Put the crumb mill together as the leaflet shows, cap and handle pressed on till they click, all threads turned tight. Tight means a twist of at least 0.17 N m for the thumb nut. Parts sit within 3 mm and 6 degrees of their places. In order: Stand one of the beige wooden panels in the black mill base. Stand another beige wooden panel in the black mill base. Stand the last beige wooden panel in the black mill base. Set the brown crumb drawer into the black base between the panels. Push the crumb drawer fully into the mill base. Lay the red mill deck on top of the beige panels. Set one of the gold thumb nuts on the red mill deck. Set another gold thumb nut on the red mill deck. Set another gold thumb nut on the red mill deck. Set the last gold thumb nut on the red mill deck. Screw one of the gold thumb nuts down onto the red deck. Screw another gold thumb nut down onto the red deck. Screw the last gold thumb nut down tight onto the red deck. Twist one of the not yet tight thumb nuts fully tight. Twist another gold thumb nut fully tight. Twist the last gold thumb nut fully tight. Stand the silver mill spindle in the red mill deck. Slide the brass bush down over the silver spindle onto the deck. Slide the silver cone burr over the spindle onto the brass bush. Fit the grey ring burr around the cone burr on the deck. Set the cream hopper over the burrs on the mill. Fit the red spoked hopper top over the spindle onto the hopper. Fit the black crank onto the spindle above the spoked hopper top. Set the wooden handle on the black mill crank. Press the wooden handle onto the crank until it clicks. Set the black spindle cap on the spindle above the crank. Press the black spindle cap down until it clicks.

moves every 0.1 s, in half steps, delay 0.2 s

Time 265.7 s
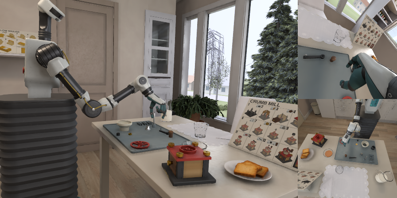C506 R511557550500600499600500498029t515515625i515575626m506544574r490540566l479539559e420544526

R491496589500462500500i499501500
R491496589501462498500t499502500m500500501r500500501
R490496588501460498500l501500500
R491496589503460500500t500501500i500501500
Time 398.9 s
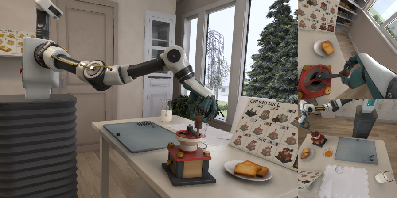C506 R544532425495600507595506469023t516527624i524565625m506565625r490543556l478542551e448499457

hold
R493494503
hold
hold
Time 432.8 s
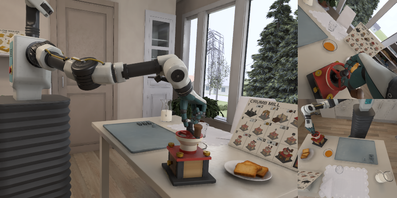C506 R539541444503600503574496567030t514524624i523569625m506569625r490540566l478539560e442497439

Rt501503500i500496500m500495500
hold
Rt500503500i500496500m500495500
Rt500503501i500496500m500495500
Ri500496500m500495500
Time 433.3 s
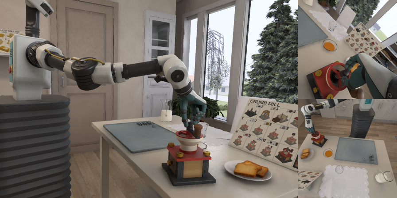C506 R539541444503600503574496567025t515526624i523567625m506566625r490540566l478539560e442497439

Rt500503500i500496500m500495500
Rt500505500i500496500m500499500
Rt500506500i500496500
Rt500503499i500499500m500497499
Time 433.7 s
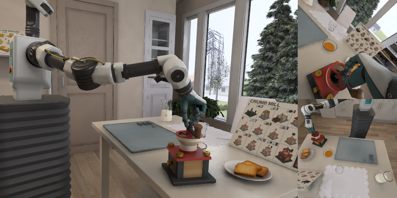C506 R539541444503600503574496567018t515529625i523562625m506561626r490540566l478539560e442496439

Rt501508497i499497498m500493497r500500498l501500499
Rt501512496i499495498m499492497r500500497l501500497
hold
R493494503t501512497i499494499r500500497l501500497
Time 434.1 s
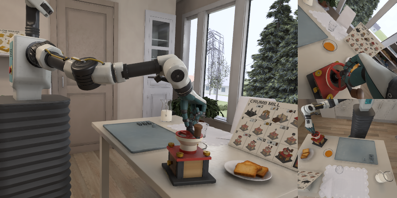C506 R539541444503600503574496567016t515530624i524561625m507560626r490540566l479539559e442496439

R493490507r500500497l501500497
R491490509t501512497i499493498
R491490509m500494498r500500497l500500498
R491492506t501513496r500500497l500500498
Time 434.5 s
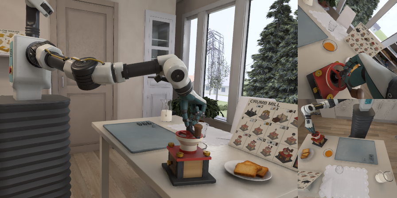C506 R539540444503600503574496567014t515531624i523561625m506559625r490540562l479539556e442496439

Rt501514496
Rr499501498l500501498
Rt501515495m500493497
hold
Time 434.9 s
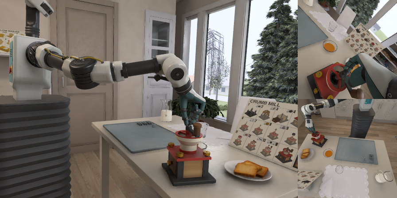C506 R538540445503600503574496567014t515531624i523560625m506559625r491540558l479539553e441496437

R494492501r500501499l500501499
R494484501503500500500t501515495i499492497
R494484501r500501499l500501499
R494488501t501516495r500502499l500501499
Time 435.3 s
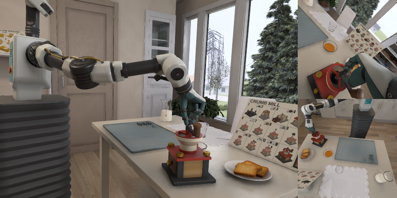C506 R539539445503600503574496567013t515531624i524561625m506559625r490541557l479540552e441496437

Rm500492497
hold
hold
R494498498497502498500
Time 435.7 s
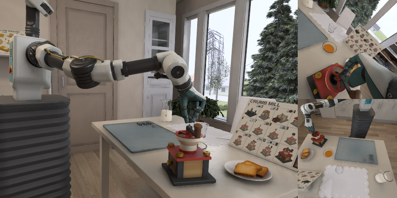C506 R539538445503600504574495567013t515531624i524560625m506559625r490542556l478542551e442495438

R492500497492502494500
R492500497493500495500
hold
hold
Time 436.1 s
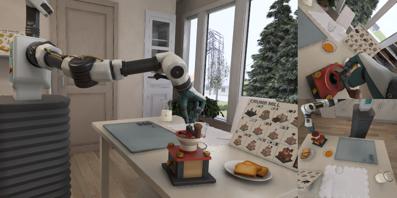C506 R539538445505600502574496567013t515531624i524560625m506559625r490543556l478542550e440494435

hold
R495500504498500499500
R494504505
R495506504
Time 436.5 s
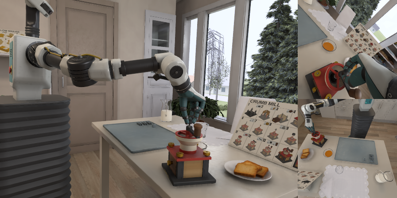C506 R539538444505600501574496567013t515531624i524560625m506559625r490543556l478542550e440494435

R494506501
hold
hold
R494504501500500500500
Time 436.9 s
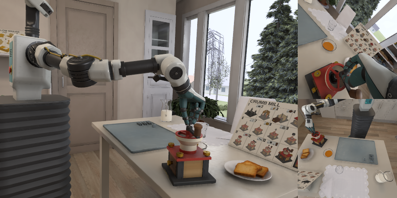C506 R539539445506600500574496567013t515531624i524560625m506558625r490543556l478542550e440494435

hold
hold
hold
R494496501
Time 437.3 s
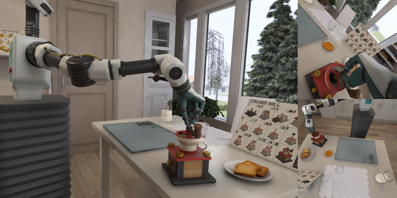C506 R539539445506600500574495567013t515531624i524560625m506558625r490543556l478542550e440494435

R494488501
R496488502
hold
hold
